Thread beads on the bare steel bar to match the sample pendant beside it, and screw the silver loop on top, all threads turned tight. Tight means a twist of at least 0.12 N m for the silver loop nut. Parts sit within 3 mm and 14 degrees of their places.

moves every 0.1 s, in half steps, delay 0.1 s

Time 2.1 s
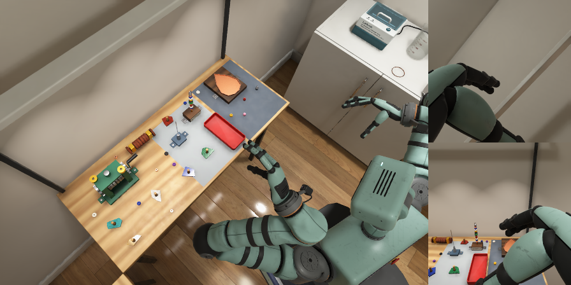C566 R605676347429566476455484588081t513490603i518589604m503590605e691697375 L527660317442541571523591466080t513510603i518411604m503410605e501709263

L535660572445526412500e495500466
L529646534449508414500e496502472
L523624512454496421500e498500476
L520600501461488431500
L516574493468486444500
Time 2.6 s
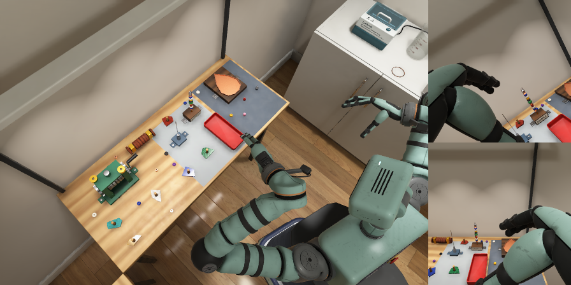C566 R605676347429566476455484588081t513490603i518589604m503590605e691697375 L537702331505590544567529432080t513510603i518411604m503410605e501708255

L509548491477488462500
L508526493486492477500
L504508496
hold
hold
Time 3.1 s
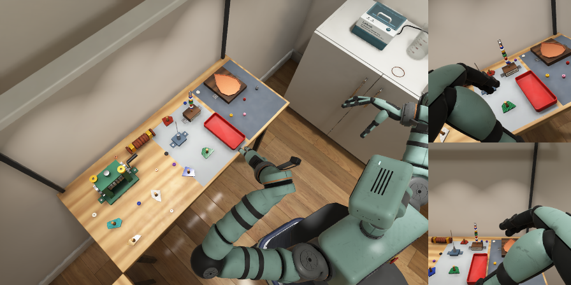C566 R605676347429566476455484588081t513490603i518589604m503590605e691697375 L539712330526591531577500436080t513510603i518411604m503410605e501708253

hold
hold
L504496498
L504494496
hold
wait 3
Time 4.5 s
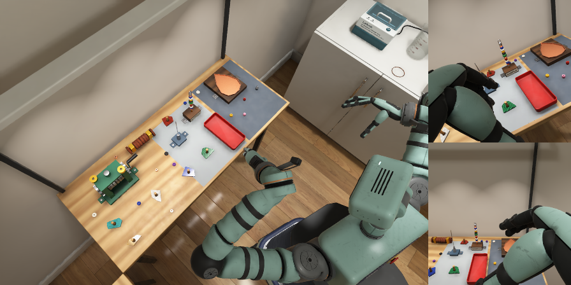C566 R605676347429566476455484588081t513490603i518589604m503590605e691697375 L539712330526591531576500435061t513510603i513412604m505463569e501708253

hold
hold
R502496498
R502492496 L502498500
R502488496e510490495 Le500496500
R502484496e515482491 L502498498
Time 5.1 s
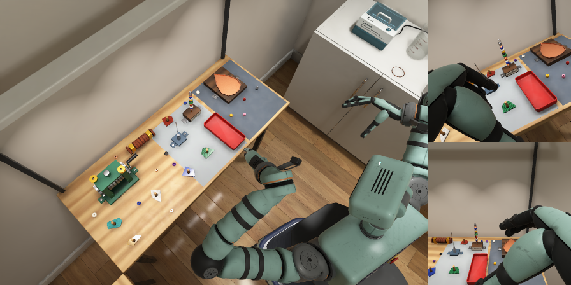C566 R605675347429566476455484588081t513490603i518589604m503590605e691696374 L539712330526591531576500436060t513510603i513412604m505463563e501707253

R504480496e515480491 Le502490494
R504478496e513480491 Le500490494
R502474498e515476489 L500500500e501486492
R502470500e515472489 Le501486492
R502466498502500500500e513468489 Le501484492
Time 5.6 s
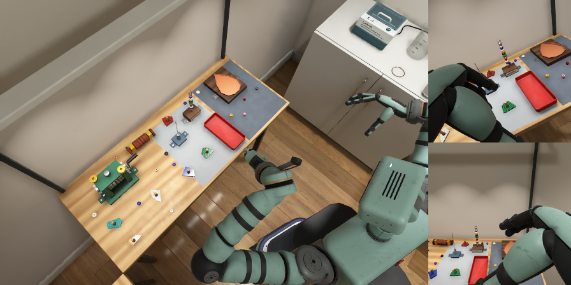C566 R605669346428566476455484588081t513490603i518589604m503590605e695688371 L539712330526591531576500436060t513510603i513412604m505463563e501703250

R502464496e515464487 Le501480490
R502464498e515464487 Le503480490
R502460500e513462487 Le503480490
R502458500e513460487 L502500500e503480492
R502456500e511458487 Le503480492
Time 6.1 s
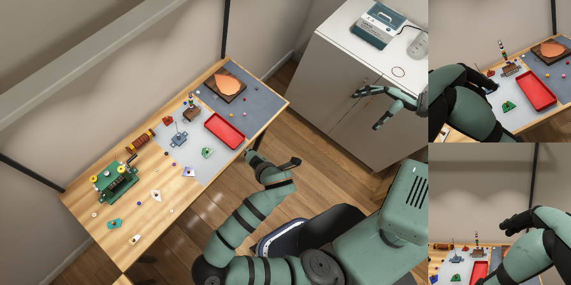C566 R605659346429566476455483588081t513490603i518589604m503590605e699677367 L540712330526591531576500435060t513510603i513412604m505463563e502697246

R502456498e511456487 Le503480492
R502456498e511456487 Le503480492
R500454498e509456487 Le503480492
R500454500e507458487 Le504484494
R500456500e505460490 Le504486496
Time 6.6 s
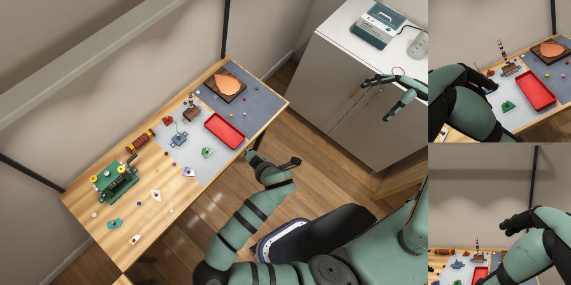C566 R605647346429566476455483588081t513490603i518589604m503590605e702664363 L540712330526591531576500435060t513510603i513412604m505463563e503691242

R502456500e505460490 Le504484496
R502460500e507462491 L502496498e504484494
R502462500e507462491 Le504486496
R502462498e505462492 L502496498e506486496
R502464498e506464494 Le506486496
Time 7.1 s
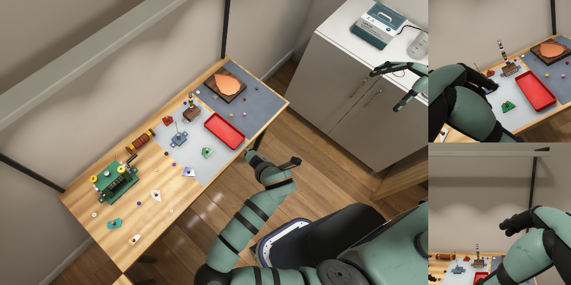C566 R605636347429566476455483588081t513490603i518589604m503590605e704653360 L540712330526591531576500435060t513510603i513412604m505463563e504687240

R500466500e508464493 L502496498e506486496
R500470500e508468493 Le506488496
R502476500e506474496 Le504490498
R502478500498500500500e502480496 Le504492498
R502480500e502482496 Le502494500
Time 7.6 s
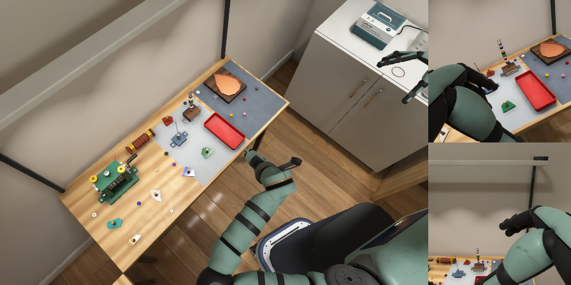C566 R605628347429566476455483588081t513490603i518589604m503590605e705644358 L540712330526591531576500435060t513510603i513412604m505463563e505684239

R502484498e500486498 L502494498e502496500
R502488498e500490498
R502492498
hold
hold
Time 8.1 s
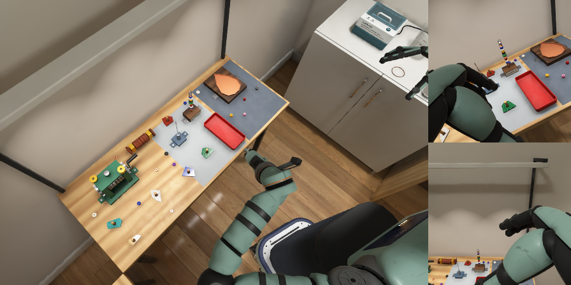C566 R605626347429566476455484588081t513490603i518589604m503590605e706642358 L540712329526591531576500435060t513510603i513412604m505463563e506683238

hold
hold
R500498494496500502500
R497500488488498505500
R493504480479494508500e500504502
R488506473465492511500e502506502
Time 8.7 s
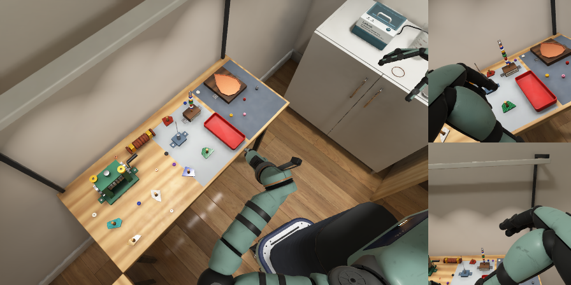C566 R603627345427561469454490588081t513490603i518589604m503590605e706643358 L540712330526591531576500435060t513510603i513412604m505463563e506683238

R485506465449490514500e500512506
R483504459435488515500e501520510
R485498455421488516500e501522510
R487494455407488515500e503522508
R489484459391490514500e503526510
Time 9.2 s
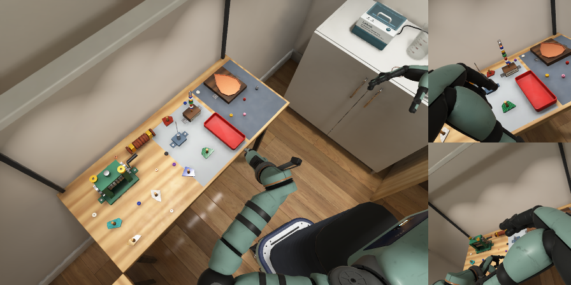C566 R599626333427516434444540572081t513490603i518589604m503590605e706648360 L540712330526591531576500435060t513510603i513412604m505463563e506683238

R494474468374492511500e503532512
R497466486360492508500e505536512
R499466512350492503500e505536510
R499470540337492498500e507540510
R499480566329492497500e507538508
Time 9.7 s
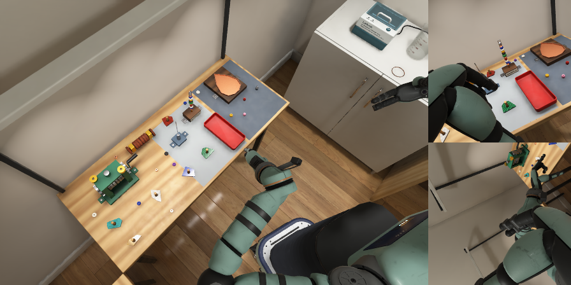C566 R597616335431434471439575474081t513490603i518589604m503590605e708656363 L540712329526591531576500435060t513510603i513412604m505463563e506683238

R499500588323492495500
R498528606319494495500
R499560616317498498500e508542505 Le500502500
R503590616320504501500e512538503
R510614606326510505500e514538501
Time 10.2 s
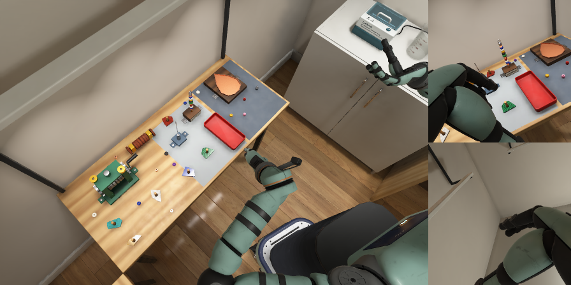C566 R596630367428479567443463427081t513490603i518589604m503590605e711667364 L540712330526591531576500435060t513510603i513412604m505463563e506683238

R519638591332518506500e512538499
R527650572342526506500e512534497
R536656549356534505500e514532497
R542652529372542504500e510528497
R547644511386546500500
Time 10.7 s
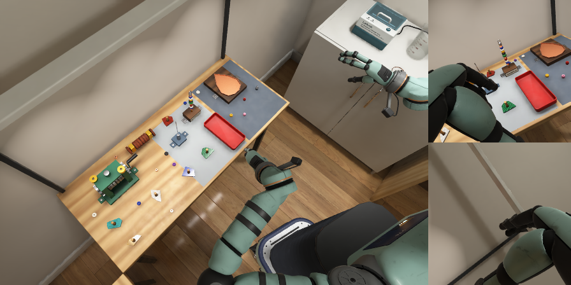C566 R604674385443570544444428542081t513490603i518589604m503590605e714677363 L540712330526591531576500435060t513510603i513412604m505463563e506683238

R550628496402546497500
R551612484417544494500e508520495
R551594478433542491500e506520496
R545576479447536490500e504512498
R537558479459530491500e502510500
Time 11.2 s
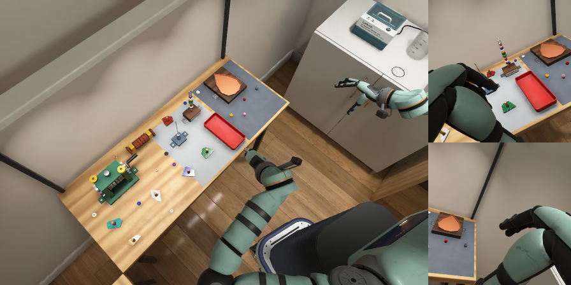C566 R618705380456590502471484594081t513490603i518589604m503590605e717682361 L540712330526591531576500435060t513510603i513412604m505463563e506683238

R529540482471522492500e500510500
R519522489481514493500e500506500 L500496500
R510508493
hold
R502496498500500500500
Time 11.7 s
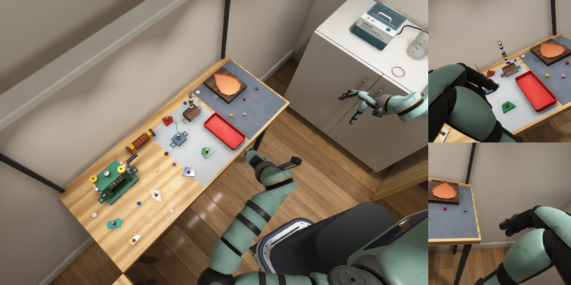C566 R622712378460591493483500598081t513490603i518589604m503590605e718684361 L540712330526591531576500435060t513510603i513412604m505463563e506683238

hold
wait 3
R502494496
hold
hold
hold
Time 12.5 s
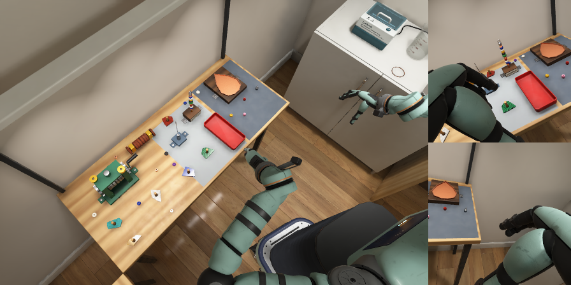C566 R622712377460591493483500598081t513490603i518589604m503590605e718684361 L540712330526591531576500435060t513510603i513412604m505463563e506683238

hold
Ri499500500m500490501
Ri497500500m500463490
Ri496500500m501451470
Ri496500500m502463462
Rm502483470
hold
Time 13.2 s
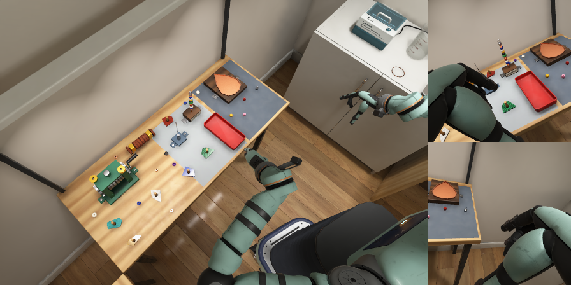C566 R622712377460591493483500598062t513490603i513589604m505539573e718684361 L540712330526591531576500435060t513510603i513412604m505463563e506683238

Rm500498494
Rm500499496
B502500501
B507501503
B516501506
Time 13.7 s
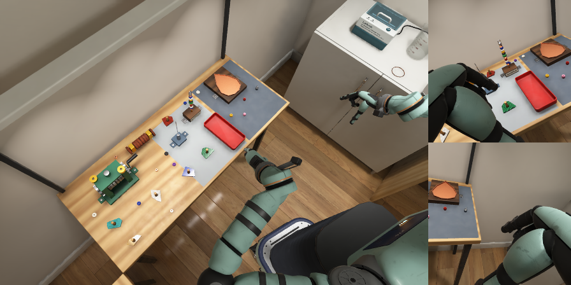C566 R622711377460591493482500598060t513489603i513588604m505536563e717684363 L539711330526591532577501436060t513510603i513412604m505463563e505683239

B525502509
B534503513
B541504516
B548504519
B553505521
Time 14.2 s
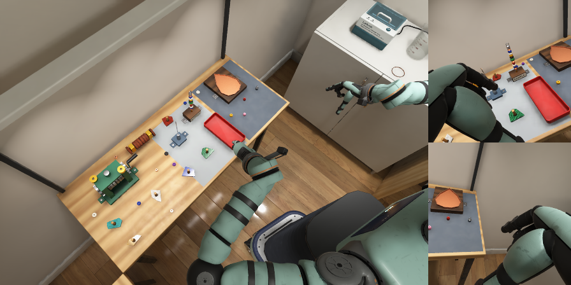C566 R606712391460591491478500597060t513489603i513588604m505536562e699684383 L526712339524591533579500439060t513510603i513412604m505463563e495683248

B558505522
B561506523
B564506525
B565506525
B564506525
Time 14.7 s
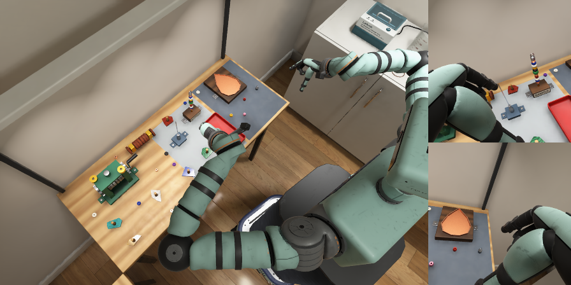C566 R574712415461591487469500595060t513489603i513588604m505536562e667684415 L498712356521591535585500447060t513510603i513412604m505463563e475683263

B562506524
B560506523
B556506522
B550505520
B544504517
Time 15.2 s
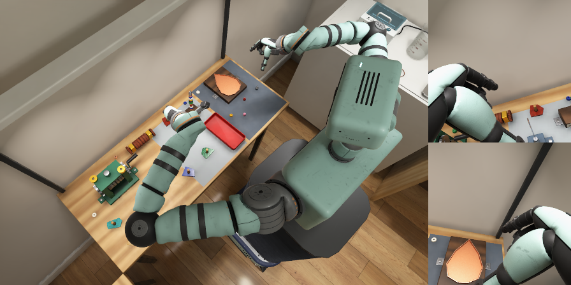C566 R539712435463591484461500592060t513489603i513588604m505536562e634683443 L470712370518591536589500455060t513510603i513412604m505463563e456683274

B537503514
B529502511
B521501508
B512501505
hold
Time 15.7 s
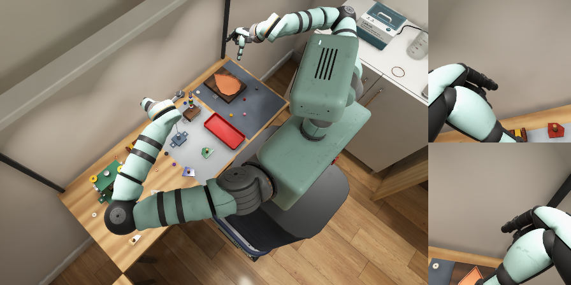C566 R521712444464591482457500590060t513489603i513588604m505536562e618683454 L455712376517591537591500458060t513510603i513412604m505463563e447683278

hold
hold
hold
hold
L496516494500496500500
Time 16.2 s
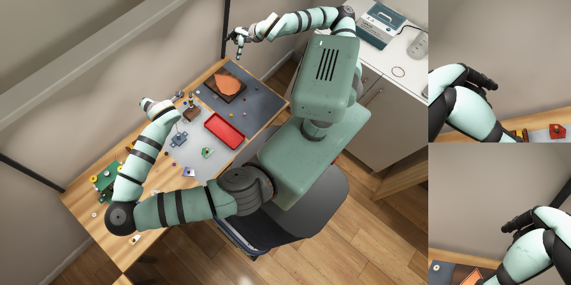C566 R522711444463591482457500590060t513489603i513588604m505536562e618684454 L455711375516591537591500459060t513510603i513412604m505463563e447683279

L497534480500492500500
L495554462500488500500
L492570452498486500500
L490580449498484500500
L490584449498482500500
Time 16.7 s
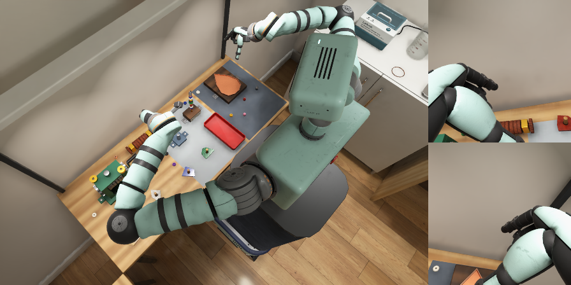C566 R522712444463591482456500590060t513489603i513588604m505536562e618684454 L453726368513592538595500468060t513510603i513412604m505463563e450689270

L490586451498480500500
L488586451498482500500
L488586449498482500500
L490586449498482502500
L492586448498482502500
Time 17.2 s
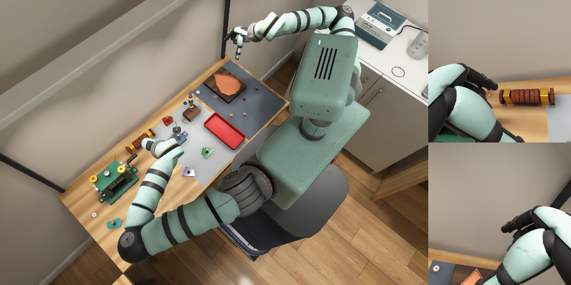C566 R521712444463591482456500590060t513489603i513588604m505536562e618684454 L449751354506592539599499485060t513510603i513412604m505463563e456699260

L490586451498482500500t500498501i500503501e523536480
L490584453498482500500t500492501i500508499e521534484
L491580461498484500500t500490498i500512493e521538490
L496568478498490500500t500488494i500512489e516538499
L499548492i500510488
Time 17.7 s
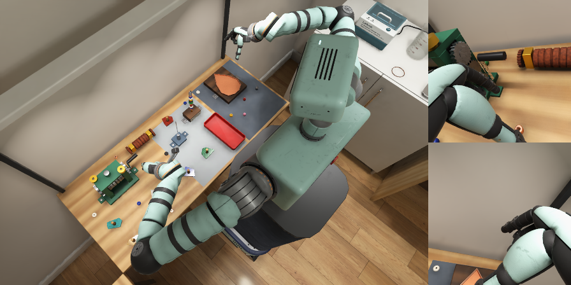C566 R521712444463591482456500590060t513489603i513588604m505536562e618684454 L446775342500593537600499500047t512504603i513425601m505463563e462709256

L500524498500498502500i501510492
L500504500t496502492i501510497
hold
Lt499501488i501505500
Lt500494492i500504500
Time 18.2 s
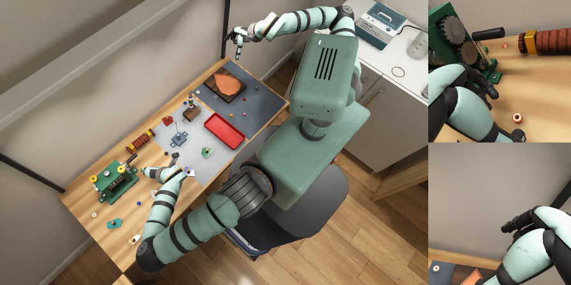C566 R521712444463591482456500590060t513489603i513588604m505536562e618684454 L446780341499593537600500502029t513493597i514439592m505463563e463711257

Lt501490495
L502498500t501490498
Lt500495499
hold
Lt500498500
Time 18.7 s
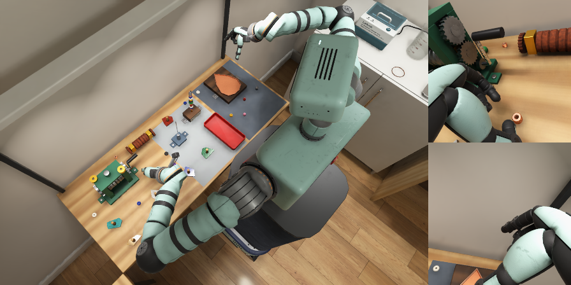C566 R521712444463591482456500590060t513489603i513588604m505536562e618684454 L446780341499593537600500502017t513482591i514442592m505463563e463712257

hold
L502502502t501498499i501503499m500500499
L500512506t501498500i500500499
L499522508
L501526510t500499500i500499500
L501524510
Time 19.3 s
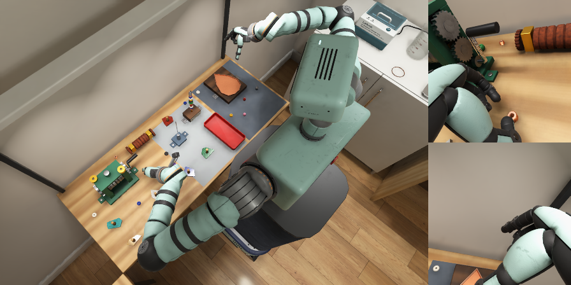C566 R521712444463591482456500590060t513489603i513588604m505536562e618684454 L446784343499593537600500502014t514479591i514442591m505463562e464716259

L500518506
L502510504
L502504502
hold
hold
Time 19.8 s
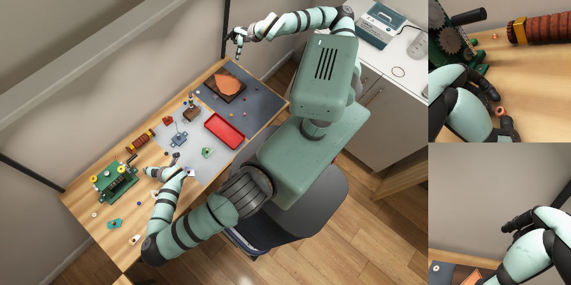C566 R522712444463591482456500590060t513489603i513588604m505536562e618684454 L446788345499593537600500502013t514479590i515442591m505463562e465718260

Lt500496501i500504501
hold
Li500505500
Lt500497500i500505500
Lt500497500i501505500
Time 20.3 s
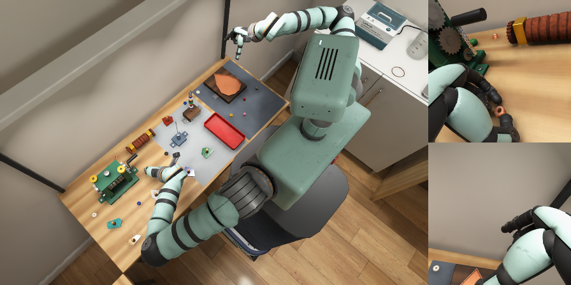C566 R522712444463591482456500590060t513489603i513588604m505536562e618684454 L446787345499593537600500502008t514476591i515447592m505463562e465718260

Li500505500
Lt500497500i501505500
Lt500497500i501505500
Lt500497500i501505500
Lt500500499i500501499
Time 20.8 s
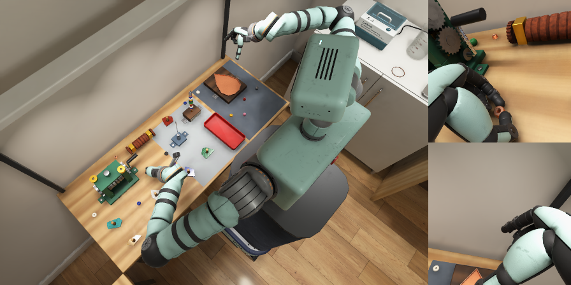C566 R522712444463591482456500590060t513489603i513588604m505536562e618684454 L446787345499593537600500502002t515473591i516454592m505463562e465718260

Lm500500499
Lm500500498
Lt500498500i500502500
hold
hold
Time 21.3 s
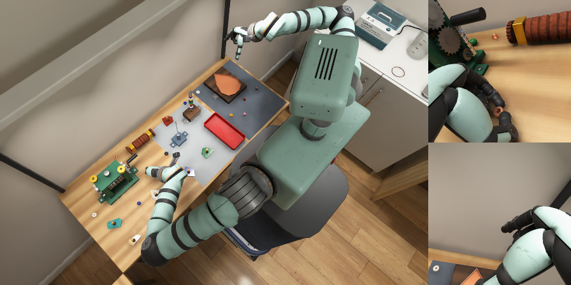C566 R521712444463591482456500590060t513489603i513588604m505536562e618684454 L446788345499593537600500502003t515474590i516454592m505463560e465718260

L502478498500500498500
L504456504500502498500e486474499
L513436519500508500500e480470505
L525422534500514500500e479474512
L533418546500520500500e478478522
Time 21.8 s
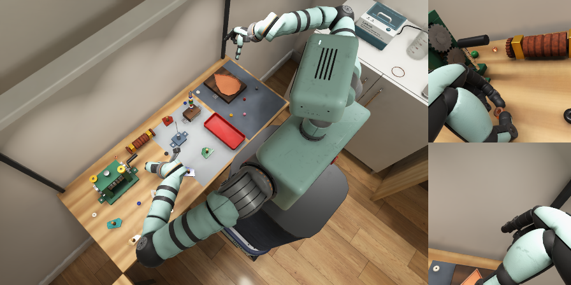C566 R521712444463591482456500590060t513489603i513588604m505536562e618684454 L449775349502593537600499496002t515474590i516454592m505463560e461712261

L536418551500522500500e476480530
L536418553500522500500e477482536
L536418553500522500500e477482540
L536420553500522500500e475482544
L536420553502522500500e476480550
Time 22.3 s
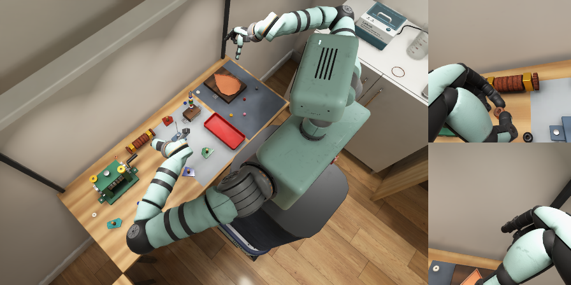C566 R521712444463591482456500590060t513489603i513588604m505536562e618684454 L459753364509593536597500475002t515474590i516454592m505463560e454707271

L536424553502522498500
L536434551500520498500
L529468544500514500500
L521500535
L511506519
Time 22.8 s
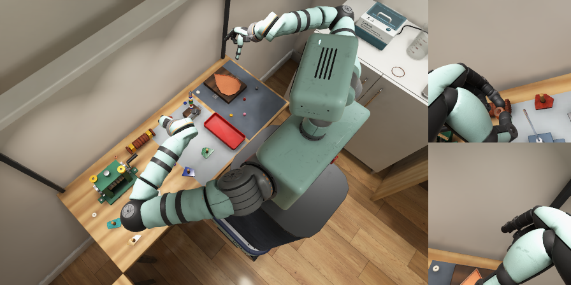C566 R521712444463591482456500590060t513489603i513588604m505536562e618684454 L467742377515593534592499461002t515474590i516454592m505463560e451706285

hold
L502498498500502500500
hold
hold
L500498498
hold
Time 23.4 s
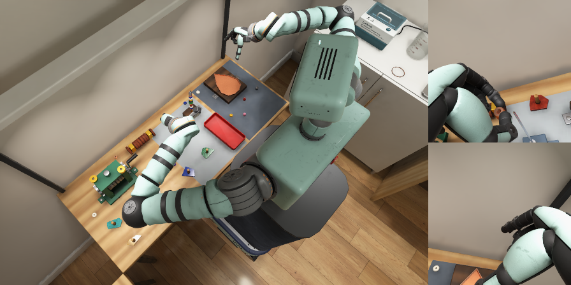C566 R521712444463591482456500590060t513489603i513588604m505536562e618684454 L467742378515593534592499461002t515474590i516454592m505463560e451707286

L502498502
L505502512
L505504516
L505504512
L504504506
L502504502
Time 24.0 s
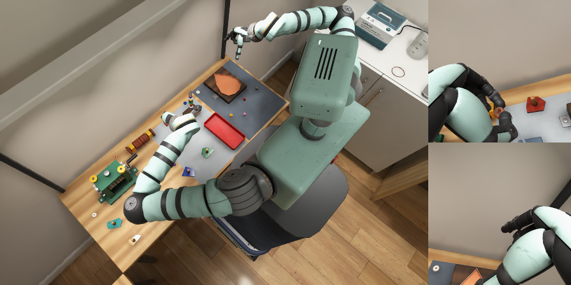C566 R521712444463591482456500590060t513489603i513588604m505536562e618684454 L468744381515593534592499461002t515474590i516454592m505463560e451709289

L502506498
L502508498
L502514498
L500522498
L500532498
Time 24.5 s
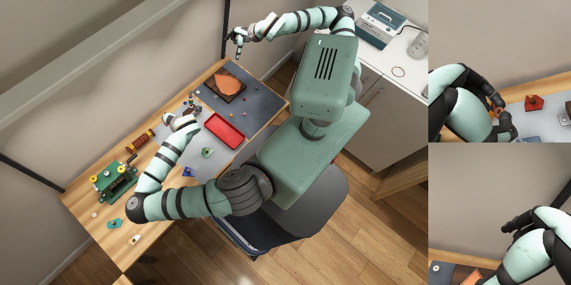C566 R521712444463591482456500590060t513489603i513588604m505536562e618684454 L468747381515593534592499461002t515474590i516454592m505463560e452711289

L502542498
L502554498
L500566498e516528493
L500568498e516526495
L502564498e516526497
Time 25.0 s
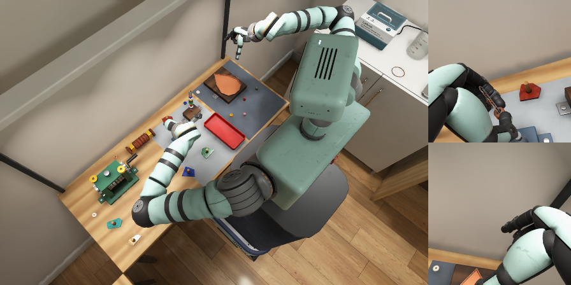C566 R521712444463591482456500590060t513489603i513588604m505536562e618684454 L468762381515593534592499461002t515474591i516454592m505463560e456719287

L502552498
L502536498
L502520498
L500510498
L500504498
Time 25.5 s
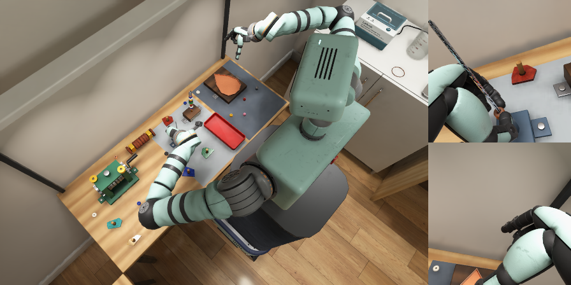C566 R521712444463591482456500590060t513489603i513588604m505536562e618684454 L468774381515593534592499461002t515474591i516454592m505463560e459723287

L500502498
Lt500499500i500501499
Lt500499500i500501500
Lt500501500i500499500
Lt500502500i500498500
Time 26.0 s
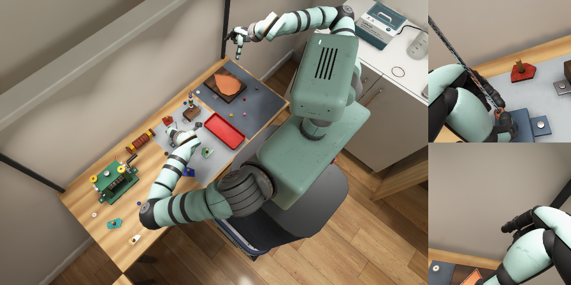C566 R522712444463591482456500590060t513489603i513588604m505536562e618684454 L468775381515593534592499461003t515474591i515454592m505463560e459723286

Lt500503500i500497500
Lt500503500i500497500
Lt499507500i498489499m500500501
Lt499504499m500500502
Lt500501499i499493499
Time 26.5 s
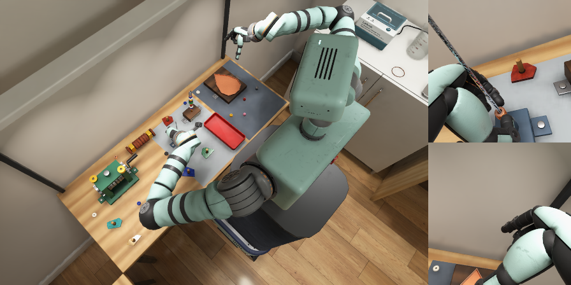C566 R521712444463591482456500590060t513489603i513588604m505536562e618684454 L468775381515593534592499461013t514480591i515446592m505464560e459723286

Lt500498500i500498500
Lm500500501
hold
hold
L497482486
L488468469500498500500t500502500i500498500
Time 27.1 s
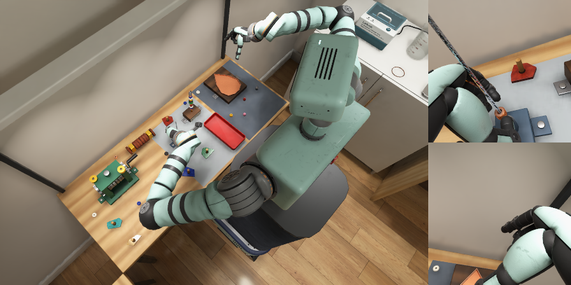C566 R521712444463591482456500590060t513489603i513588604m505536562e618684454 L468774381515593534592499461014t514479591i514442592m505464562e459722285

L476472444502494500500e488466449
L466484420502488500500e491458428
L459494409500486500500
L459500407500486500500
L459502407500486500500
